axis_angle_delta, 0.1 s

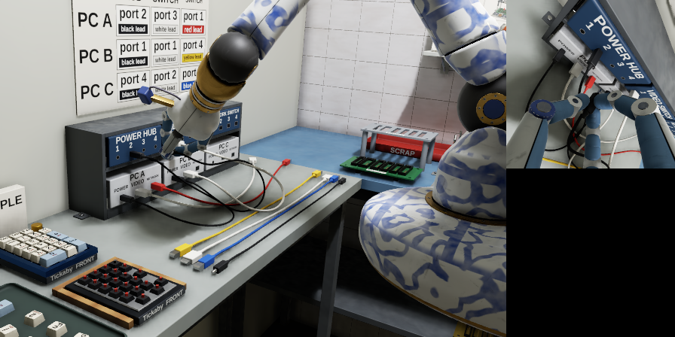R 565 175 135, 65 -20 -73, 12 -92 36, 8, tips 0 -10 146, 11 7 142, -9 9 146. Base. Camera -35 862 383, 50 -82 -29, -84 -54 6

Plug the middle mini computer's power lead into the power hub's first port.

position: 2.3 4.4 -0.9; rotation: 0.10 0.29 0.95 11.3; gripper: 0.0; thumb: 0.0 1.1 -0.6; index: -0.2 0.0 -0.1; middle: 1.1 -1.4 -0.9
